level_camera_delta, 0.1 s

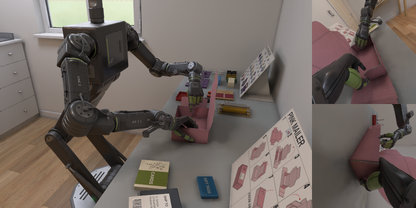R 153 567 864, 72 68 -14, 24 -5 97, 6, tips 14 36 123, 20 56 124, 4 58 124, -13 61 121, -27 59 109. L 176 533 1088, -7 98 -17, 3 17 98, 15, tips 14 -26 124, 15 -67 126, 6 -44 67, -10 -40 60, -22 -40 53. Base. Camera 590, 0 42 91, 100 1 0

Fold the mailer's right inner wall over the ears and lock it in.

R500515498498499496495t503513496i500497499m500498499r500500500l500499500 L500461503504506494499t501499500i500499500m500500504r500500504l500501504 B500500500
